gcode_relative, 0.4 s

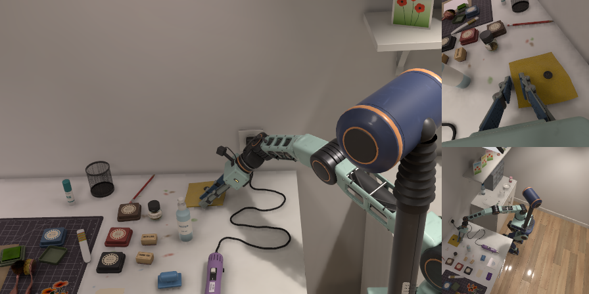R 576 601 26, 1 71 -70, 100 -1 0, 22. Camera -902 377 1176, 84 9 -54, 6 -100 -8

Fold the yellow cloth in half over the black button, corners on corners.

G91 G1 X5.3 Y0.4 Z-1.0 A0.0 B0.1 C0.2 S7.3
